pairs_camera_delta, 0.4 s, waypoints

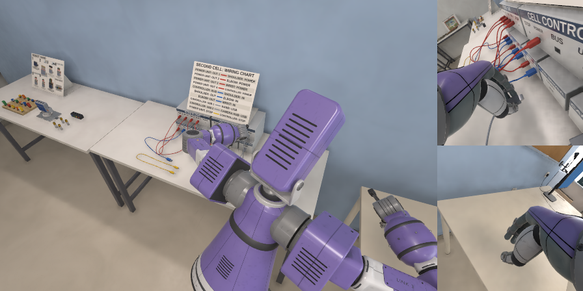R 666 311 976, 4 65 76, 99 -10 3, 25, tips 15 27 124, 24 67 125, 7 66 125, -10 41 66. L 43 15 1485, 7 64 76, 90 30 -33, 12, tips 15 -33 124, 23 -59 126, 6 -60 125, -10 -43 56. Base. Camera 1113, -3 -72 -69

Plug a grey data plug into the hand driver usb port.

R: position x=+0 y=+0 z=+0 grip=+1 thumb thumb_x=+0 thumb_y=+0 thumb_z=+0 index index_x=+0 index_y=-1 index_z=+0 middle middle_x=+0 middle_y=+0 middle_z=+0 ring ring_x=+0 ring_y=+0 ring_z=+0 | L: position x=+22 y=-30 z=+34 rotation rx=+0.2 ry=-0.1 rz=-1.1 grip=-12 thumb thumb_x=+2 thumb_y=-19 thumb_z=-7 index index_x=-2 index_y=+12 index_z=-4 middle middle_x=-1 middle_y=+9 middle_z=-4 ring ring_x=+0 ring_y=+0 ring_z=+0 | base forward=+0 left=+0 turn_left=+0.0
